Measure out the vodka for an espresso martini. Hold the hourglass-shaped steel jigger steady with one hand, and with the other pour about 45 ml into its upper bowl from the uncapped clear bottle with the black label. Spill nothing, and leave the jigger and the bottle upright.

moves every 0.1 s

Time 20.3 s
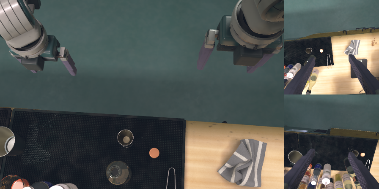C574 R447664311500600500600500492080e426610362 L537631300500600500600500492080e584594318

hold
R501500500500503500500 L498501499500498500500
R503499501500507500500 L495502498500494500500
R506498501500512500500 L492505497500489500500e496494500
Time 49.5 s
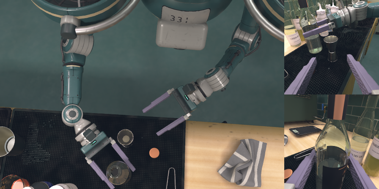C574 R485726250563521425423500436067e450705350 L504730292419534452449500586072e584725364

hold
hold
hold
hold
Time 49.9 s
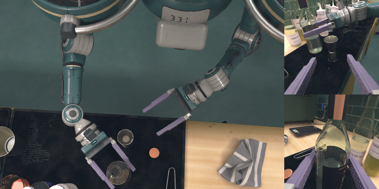C574 R485726250563521425423500436067e450705350 L504730292419534452449500586072e584725364

hold
hold
hold
hold
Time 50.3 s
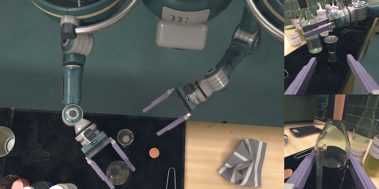C574 R485726250563521425423500436067e450705350 L504730292419534452449500586072e584725364

R500500500500500500514
hold
hold
hold
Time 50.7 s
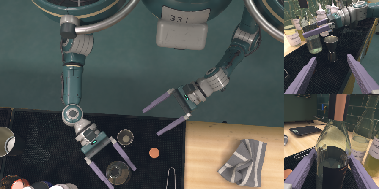C574 R485726250563521425423500436076e450705350 L504730292419534452449500586072e584725364

hold
hold
R497500503
R493500508501500499500
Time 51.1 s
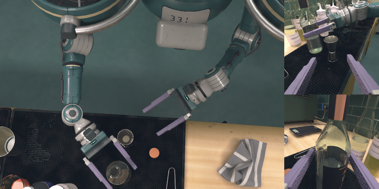C574 R484726251563521425423500436080e449705350 L504730292419534452449500586072e584725364

R486498517
R478495527
R471491534
R469490537
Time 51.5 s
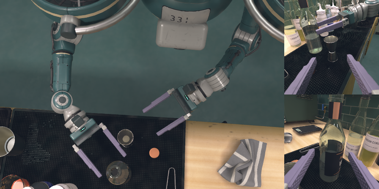C574 R475724261562522425423501436080e441705359 L504730292419534452449500586072e584725364

R473490534
R479492527
R486494517
hold
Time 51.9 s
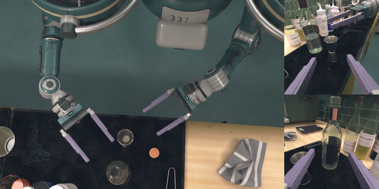C574 R468721270563522425423501436080e434703370 L504730292419534452449500586072e584725364

R498499502
hold
hold
R496497505
